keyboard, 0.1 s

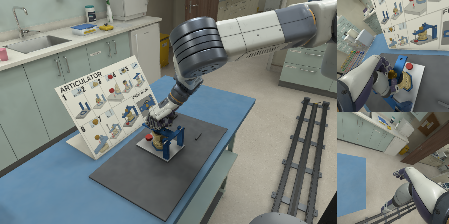R 387 92 1133, 0 100 0, -38 0 92, 96, tips 15 -12 123, 21 106 124, 4 106 125, -13 107 122, -28 104 102. L -35 530 704, -1 100 0, 98 1 21, 11, tips 17 -28 106, 18 -64 108, 6 -43 69, -10 -40 61, -21 -39 55. Base. Camera 630, 0 54 84, 100 0 0

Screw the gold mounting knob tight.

L> a1 f1 w1 e12 x11 middle 0 0 -1
